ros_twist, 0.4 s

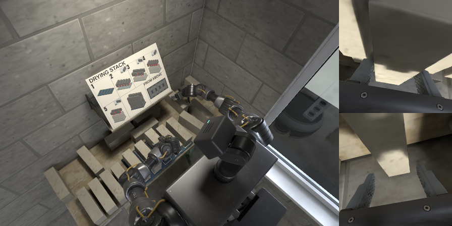R 692 -472 823, 63 -1 -78, 2 100 0, 70. L 484 -110 830, 63 0 -78, -1 100 -1, 60. Base. Camera 29 297 2068, 38 -41 -83, -67 -74 5

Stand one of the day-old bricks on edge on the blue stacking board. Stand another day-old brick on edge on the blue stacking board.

right_twist: {linear: {x: 0.000, y: 0.000, z: 0.000}, angular: {x: 0.00, y: 0.00, z: 0.00}}
right_gripper: {position: 0.070}
left_twist: {linear: {x: -0.006, y: -0.003, z: -0.075}, angular: {x: 0.00, y: -0.01, z: 0.00}}
left_gripper: {position: 0.050}
cmd_vel: {linear: {x: 0.000, y: 0.000}, angular: {z: 0.000}}
